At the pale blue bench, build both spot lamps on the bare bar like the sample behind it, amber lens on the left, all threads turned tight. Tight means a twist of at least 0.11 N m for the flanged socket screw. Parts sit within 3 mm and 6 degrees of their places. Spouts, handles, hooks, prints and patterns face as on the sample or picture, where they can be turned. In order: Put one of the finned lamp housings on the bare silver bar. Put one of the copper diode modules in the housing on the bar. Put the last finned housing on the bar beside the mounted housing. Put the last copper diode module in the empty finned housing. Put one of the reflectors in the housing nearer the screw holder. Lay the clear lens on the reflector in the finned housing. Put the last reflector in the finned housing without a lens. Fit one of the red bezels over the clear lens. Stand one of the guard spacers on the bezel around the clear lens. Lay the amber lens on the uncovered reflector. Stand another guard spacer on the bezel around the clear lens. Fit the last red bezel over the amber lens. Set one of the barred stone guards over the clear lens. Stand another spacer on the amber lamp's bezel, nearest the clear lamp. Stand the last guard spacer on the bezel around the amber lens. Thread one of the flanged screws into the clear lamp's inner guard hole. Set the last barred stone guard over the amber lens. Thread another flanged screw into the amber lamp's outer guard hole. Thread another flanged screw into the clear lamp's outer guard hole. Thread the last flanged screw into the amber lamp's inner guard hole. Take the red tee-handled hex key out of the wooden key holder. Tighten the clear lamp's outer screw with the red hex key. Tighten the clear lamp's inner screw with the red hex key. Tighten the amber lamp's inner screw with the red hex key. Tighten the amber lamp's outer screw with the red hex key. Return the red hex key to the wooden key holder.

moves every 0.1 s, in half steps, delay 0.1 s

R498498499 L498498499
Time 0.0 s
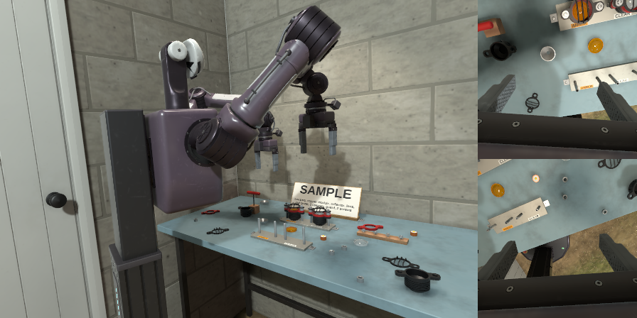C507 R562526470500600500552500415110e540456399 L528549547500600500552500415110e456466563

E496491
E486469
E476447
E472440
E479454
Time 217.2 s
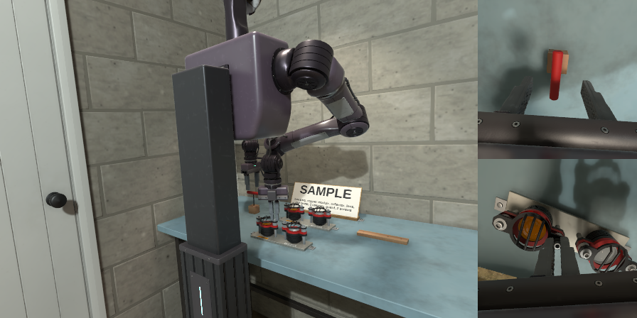C507 R529591505500600500596500472008e594501477 L514578592500600500433500426065e450473579

hold
R500498497500496500512
R500496497500486500500
R500496497500448500500
R500496497500410500500e499468523
R500498497500394500500
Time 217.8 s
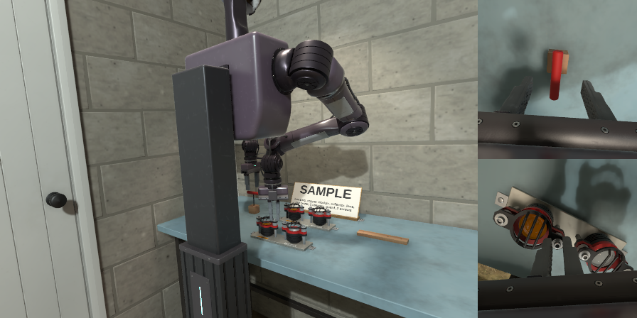C507 R529591505500600500600500499020e594498480 L514579592500600500433500426065e450473579

R501498499500392500500
R500498497500392500500e494460527
R499498499500392500500
R499498499500390500500
R500498497501390501500e492458524
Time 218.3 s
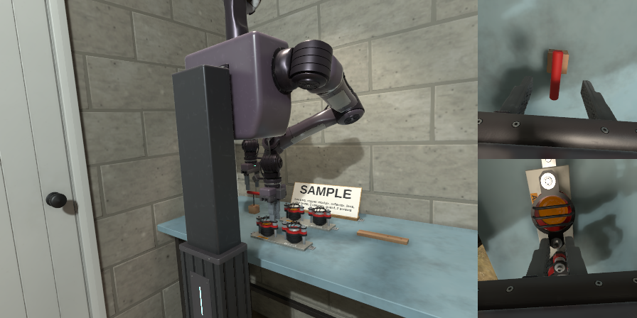C507 R529591505501600500552500585020e592488487 L514579592500600500433500426065e450473579

R500500497501392501500
R500500497500392500500
R500498497500392500500
R500498497500392500500e487474515
R500498497500392500500e496492504
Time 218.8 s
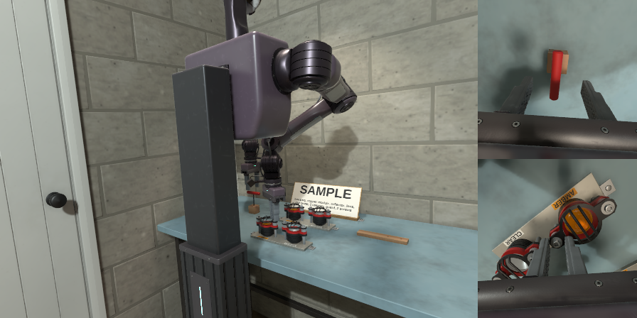C507 R529591505500600500453500588020e588478492 L514579592500600500433500426065e450473579

R500500497500390500500e499498501
R501500499500390500500e499498501
R500498497500392500500e500500500
R500498497501392501500e503500497
R500500497501392501500e503502497
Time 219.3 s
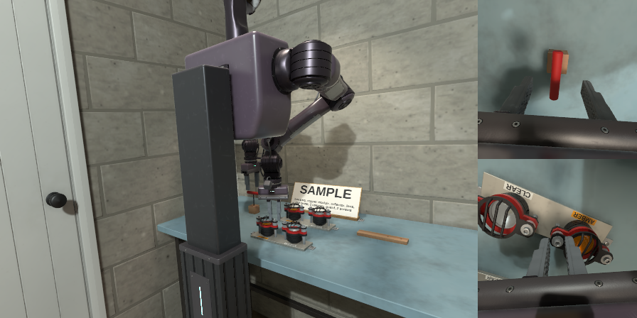C507 R529591505500600500400500505020e588478493 L514579592500600500433500426065e450473579

R500500497500392500500e500500500
R500498497500390500500e499498501
R500498497500390500500e500500500
R500500497500392500500e503504497
R500500497500392500500e500500500
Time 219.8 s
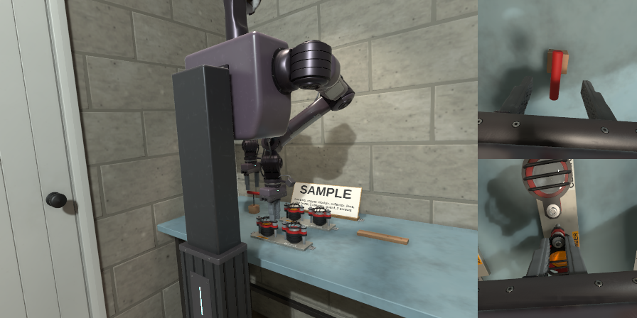C507 R529591505500600500445500416020e588478492 L514579592500600500433500426065e450473579

R500500497500390500500e497496503
R500498497500390500500e500500500
R499498499501392501500
R500498497501392501500e485472513
R500498497500398500500
